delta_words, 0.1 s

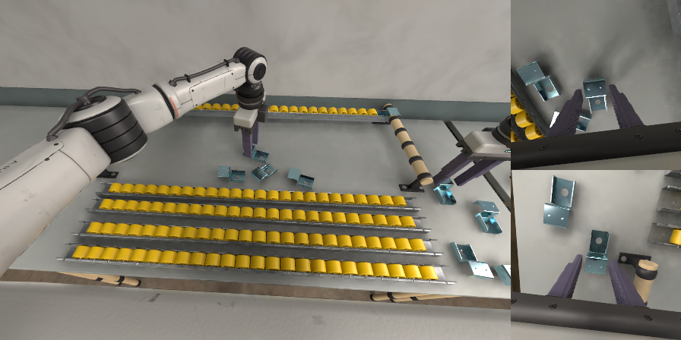R 554 481 310, 0 100 -1, -100 0 6, 51. L -13 480 437, 0 100 -1, 30 1 95, 50. Base. Head 3 54. Camera 525, 0 81 58, 100 0 0

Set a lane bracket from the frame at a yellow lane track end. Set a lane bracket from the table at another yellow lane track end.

R left 1 down 20 near 1 tipaway 0 L down 20 near 1 tipaway 1 B500500500 E501500
